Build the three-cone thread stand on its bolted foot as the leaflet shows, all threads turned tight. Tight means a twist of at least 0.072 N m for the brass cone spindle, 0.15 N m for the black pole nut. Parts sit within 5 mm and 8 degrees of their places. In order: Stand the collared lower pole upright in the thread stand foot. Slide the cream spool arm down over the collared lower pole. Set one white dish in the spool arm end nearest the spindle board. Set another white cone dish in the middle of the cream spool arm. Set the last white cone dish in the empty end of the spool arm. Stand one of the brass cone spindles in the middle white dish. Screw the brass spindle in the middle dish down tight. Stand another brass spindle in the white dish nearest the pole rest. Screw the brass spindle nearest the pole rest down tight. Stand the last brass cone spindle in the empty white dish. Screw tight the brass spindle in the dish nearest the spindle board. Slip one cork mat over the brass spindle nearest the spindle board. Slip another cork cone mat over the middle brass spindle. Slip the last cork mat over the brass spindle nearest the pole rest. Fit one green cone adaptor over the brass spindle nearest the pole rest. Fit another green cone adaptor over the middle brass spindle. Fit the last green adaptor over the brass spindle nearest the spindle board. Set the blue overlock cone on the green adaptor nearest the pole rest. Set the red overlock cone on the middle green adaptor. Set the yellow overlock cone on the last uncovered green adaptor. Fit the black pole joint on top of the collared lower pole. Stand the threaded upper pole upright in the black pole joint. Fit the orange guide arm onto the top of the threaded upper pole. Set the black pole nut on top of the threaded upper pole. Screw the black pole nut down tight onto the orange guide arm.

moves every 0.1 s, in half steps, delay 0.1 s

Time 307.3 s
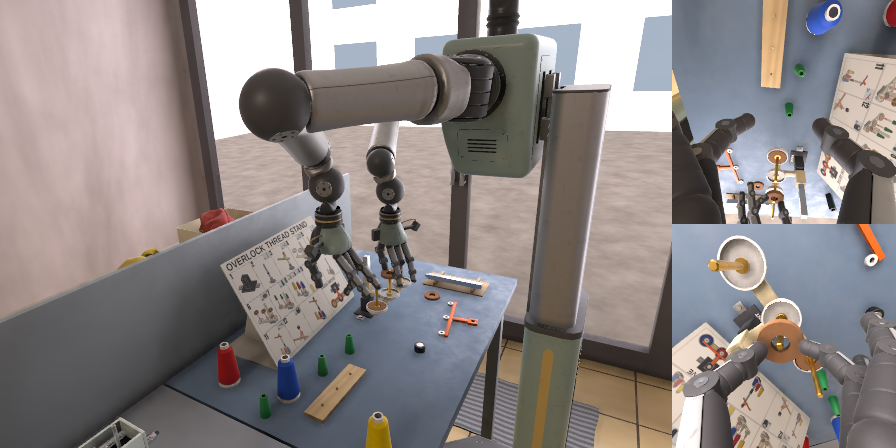C519 R531637533500600502548502412029t500475644i523578645m500522645r477578646e540527594 L492614471501600500415501552056t500537645i523398629m500464647r477398629e478510407

R503550501
R501530502
R503508501
Re497492499
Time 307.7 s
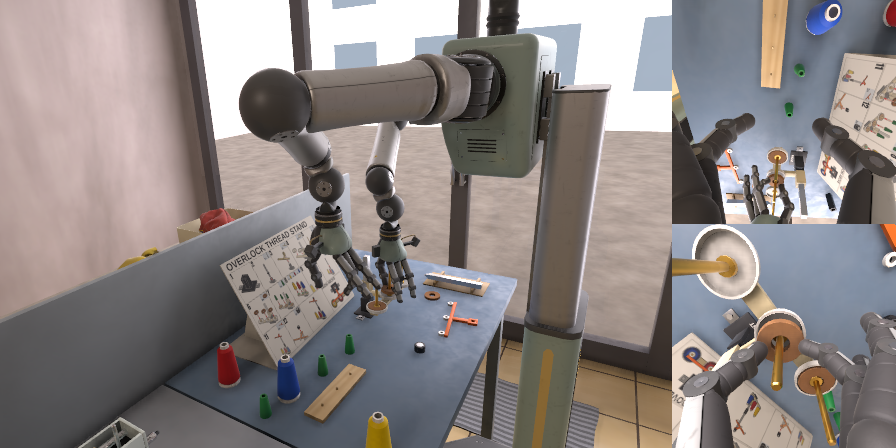C519 R531648534500600502548502412029t500475644i523578645m500522645r477578646e541534593 L492614471501600500415501552056t500537645i523398629m500464647r477398629e478510407

hold
hold
hold
R503502501
